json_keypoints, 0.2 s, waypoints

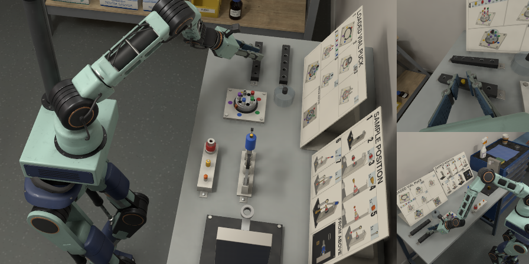R 503 548 57, 73 39 -56, 47 -88 0, 24. Base. Camera 492 -1057 1536, -7 63 -77, 99 13 2
{"arm": {"points": [415.6, 501.1, 124.3, 492.8, 566.8, 56.5, 513.3, 528.5, 56.7]}, "base": [0.0, 0.0, 0.000]}

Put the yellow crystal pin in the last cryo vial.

{"arm": {"points": [416.9, 503.1, 111.7, 493.5, 570.2, 44.6, 514.5, 532.1, 44.6]}}
